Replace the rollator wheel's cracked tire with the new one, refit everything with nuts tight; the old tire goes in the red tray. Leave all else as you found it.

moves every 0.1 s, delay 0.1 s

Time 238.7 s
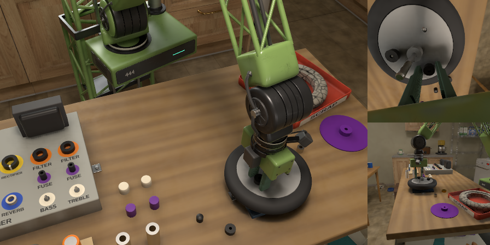C547 R541681370500600500559500419030e501537443

R500500500500460500500
R500500500500460500500
R500500500500460500500
R500500500500460500500
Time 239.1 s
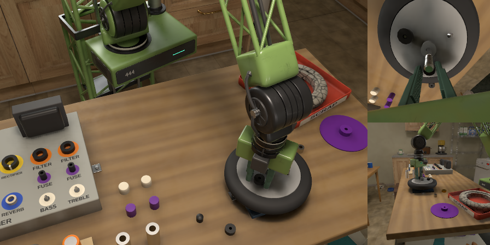C547 R541681370500600500595500467030e501537443

R500500500500460500500
R500500500500460500500
R500500500500460500500
R500500500500460500500
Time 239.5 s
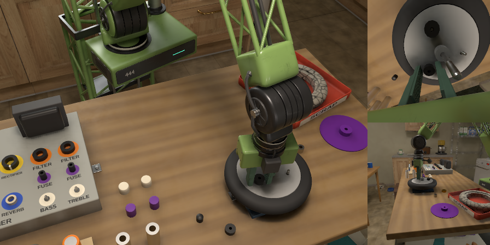C547 R541681370500600500596500527030e501537443

R500500500500460500500
R500500500500460500500
R500500500500460500500
R500500500500460500500
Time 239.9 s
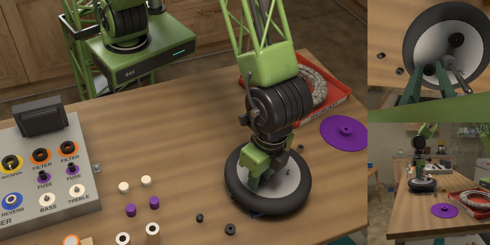C547 R541681370500600500564500577030e501537443

R500500500500460500500
R500500499500461500500
R500500499500461500500
R500500500500460500500
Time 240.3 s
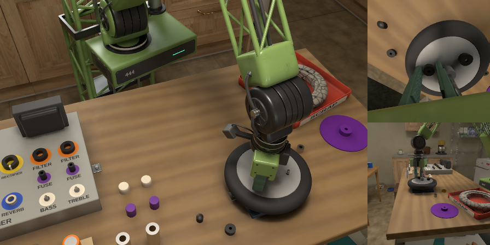C547 R541681370500600500509500600030e501537443

R500500501500460500500
R500500500500460500500
R500500500500460500500
R500500500500459500500
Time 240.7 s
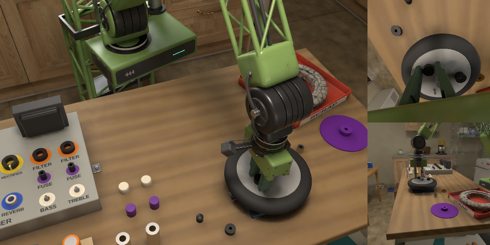C547 R541681370500600500451500587030e501537443

R500500500500459500500
R500500500500459500500
R500500500500459500500
R500500500500458500500
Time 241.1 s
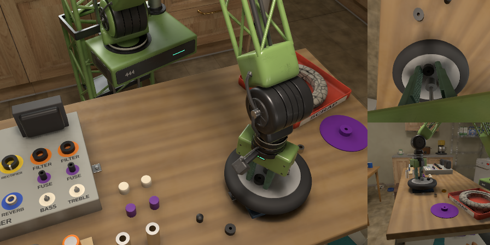C547 R541681370500600500409500542030e501537443

R500500500500458500500
R500500500500459500500
R500500500500460500470
R500500500500473500500
